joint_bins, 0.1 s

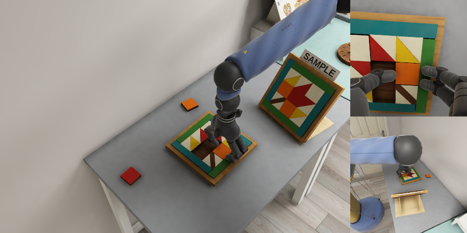R joints 99 34 -113 116 -71 -1 -10, 660 -132 30, 0 0 -100, -100 -1 0, 50, tips 0 -37 161, 15 36 162, -15 35 162. Torso joints 713. Base. Camera 203 460 1045, 52 -43 -74, -68 -73 -6

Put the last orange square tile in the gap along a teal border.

130 128 129 126 127 131 121 90 128 128 128 128 128 128 128 128 128 128 128 128 128
